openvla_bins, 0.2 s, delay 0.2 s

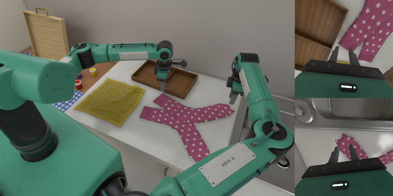R 400 4 939, 2 71 70, -26 68 -68, 34. L 82 -59 1018, 3 72 70, -26 68 -69, 34. Base. Camera 757, -3 -71 -71

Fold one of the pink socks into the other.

127 136 150 121 121 124 79 129 147 141 128 129 129 79 128 128 128
